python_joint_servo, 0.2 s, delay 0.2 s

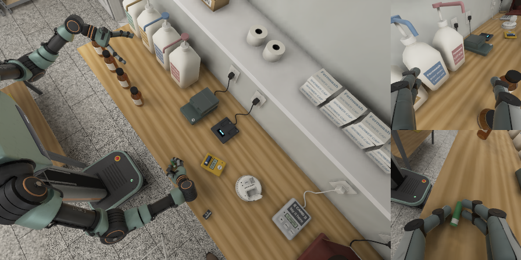R joints 10 35 72 79 -89 -34, 467 -327 21, 8 70 -71, 91 23 33, 18, tips 0 -17 144, 12 18 146, -12 18 146. L joints 17 34 102 69 -67 43, 619 262 253, 64 -58 -51, -74 -64 -21, 126, tips 0 75 145, 12 -74 147, -12 -74 147. Torso joints 845. Camera 418 -502 1054, 25 23 -94, 79 -61 6
right.servo_j([0.170, 0.605, 1.254, 1.382, -1.551, -0.602])
right.gripper.move(0.018)
right.move_thumb(0.000, -0.017, 0.144)
right.move_index(0.012, 0.018, 0.146)
right.move_middle(-0.012, 0.018, 0.146)
left.servo_j([0.302, 0.593, 1.783, 1.201, -1.164, 0.743])
left.gripper.move(0.126)
left.move_thumb(0.000, 0.075, 0.145)
left.move_index(0.012, -0.074, 0.147)
left.move_middle(-0.012, -0.074, 0.147)
torso.move(0.845)

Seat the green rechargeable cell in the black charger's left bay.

right.servo_j([0.172, 0.599, 1.250, 1.376, -1.549, -0.604])
right.gripper.move(0.012)
right.move_thumb(0.000, -0.016, 0.145)
right.move_index(0.012, 0.010, 0.144)
right.move_middle(-0.012, 0.011, 0.145)
